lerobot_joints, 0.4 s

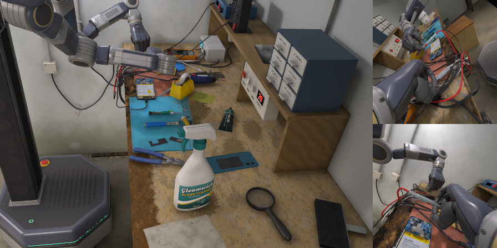R joints -54 47 75 66 23 -105 -91, 432 121 75, -21 53 -82, 3 84 54, 0, tips 17 38 104, 19 57 108, 7 45 62, -10 43 56, -22 42 51. L joints 40 19 -9 92 50 -113 -90, 405 266 46, 8 -10 -99, -22 97 -12, 0, tips 19 -43 105, 20 -51 106, 6 -46 62, -10 -43 55, -22 -42 50. Torso joints 549. Base. Camera 326 -1208 754, 18 79 -59, 98 -16 8
{"right_j1.pos": -54.2, "right_j2.pos": 46.9, "right_j3.pos": 75.4, "right_j4.pos": 66.3, "right_j5.pos": 22.6, "right_j6.pos": -104.6, "right_j7.pos": -90.7, "right_grip.pos": 0, "right_thumb_x.pos": 17.0, "right_thumb_y.pos": 37.9, "right_thumb_z.pos": 104.3, "right_index_x.pos": 18.5, "right_index_y.pos": 57.4, "right_index_z.pos": 107.9, "right_middle_x.pos": 6.8, "right_middle_y.pos": 44.8, "right_middle_z.pos": 62.5, "right_ring_x.pos": -10.0, "right_ring_y.pos": 43.1, "right_ring_z.pos": 55.6, "right_little_x.pos": -21.9, "right_little_y.pos": 41.7, "right_little_z.pos": 51.0, "left_j1.pos": 39.9, "left_j2.pos": 18.6, "left_j3.pos": -9.3, "left_j4.pos": 91.6, "left_j5.pos": 50.2, "left_j6.pos": -113.4, "left_j7.pos": -89.7, "left_grip.pos": 0, "left_thumb_x.pos": 18.7, "left_thumb_y.pos": -43.3, "left_thumb_z.pos": 105.3, "left_index_x.pos": 19.5, "left_index_y.pos": -51.5, "left_index_z.pos": 105.9, "left_middle_x.pos": 6.3, "left_middle_y.pos": -45.7, "left_middle_z.pos": 61.9, "left_ring_x.pos": -10.2, "left_ring_y.pos": -43.4, "left_ring_z.pos": 55.3, "left_little_x.pos": -21.9, "left_little_y.pos": -41.8, "left_little_z.pos": 50.3, "t1.pos": 549.4, "forward.pos": 0.0, "left.pos": 0.0, "turn_left.pos": 0.0}

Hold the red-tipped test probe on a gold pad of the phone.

{"right_j1.pos": -54.3, "right_j2.pos": 46.9, "right_j3.pos": 75.4, "right_j4.pos": 66.4, "right_j5.pos": 22.6, "right_j6.pos": -104.7, "right_j7.pos": -90.6, "right_grip.pos": 0, "right_thumb_x.pos": 21.8, "right_thumb_y.pos": 61.5, "right_thumb_z.pos": 87.8, "right_index_x.pos": 24.7, "right_index_y.pos": 31.5, "right_index_z.pos": 87.6, "right_middle_x.pos": 6.8, "right_middle_y.pos": 44.8, "right_middle_z.pos": 62.4, "right_ring_x.pos": -10.1, "right_ring_y.pos": 43.4, "right_ring_z.pos": 55.3, "right_little_x.pos": -21.5, "right_little_y.pos": 41.8, "right_little_z.pos": 51.1, "left_j1.pos": 39.5, "left_j2.pos": 18.3, "left_j3.pos": -9.5, "left_j4.pos": 91.9, "left_j5.pos": 49.7, "left_j6.pos": -112.6, "left_j7.pos": -89.3, "left_grip.pos": 0, "left_thumb_x.pos": 19.7, "left_thumb_y.pos": -51.2, "left_thumb_z.pos": 97.3, "left_index_x.pos": 21.5, "left_index_y.pos": -45.0, "left_index_z.pos": 100.3, "left_middle_x.pos": 6.4, "left_middle_y.pos": -45.3, "left_middle_z.pos": 62.9, "left_ring_x.pos": -10.1, "left_ring_y.pos": -42.7, "left_ring_z.pos": 56.1, "left_little_x.pos": -21.6, "left_little_y.pos": -41.4, "left_little_z.pos": 50.7, "t1.pos": 549.4, "forward.pos": 0.0, "left.pos": 0.1, "turn_left.pos": 0.0}
